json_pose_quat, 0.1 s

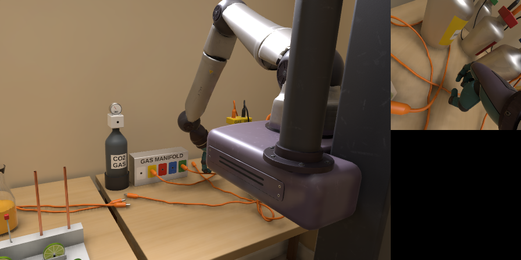R 522 -127 830, 0 0 -100, -14 -99 0, 9, tips 18 30 106, 18 65 108, 6 43 74, -10 40 66, -21 39 60. Base. Camera -303 462 1253, 83 -50 -25, -51 -86 4
{"arm": {"position": [0.522, -0.127, 0.830], "rotation": [0.001, -0.997, 0.071, 0.001], "gripper": 0.009, "thumb": [0.018, 0.030, 0.106], "index": [0.018, 0.065, 0.108], "middle": [0.006, 0.043, 0.074], "ring": [-0.010, 0.040, 0.066], "little": [-0.021, 0.039, 0.060]}, "base": [0.000, 0.000, 0.000]}

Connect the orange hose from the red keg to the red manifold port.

{"arm": {"position": [0.524, -0.128, 0.820], "rotation": [0.000, -0.998, 0.070, -0.002], "gripper": 0.010, "thumb": [0.018, 0.029, 0.106], "index": [0.018, 0.064, 0.107], "middle": [0.006, 0.043, 0.075]}}
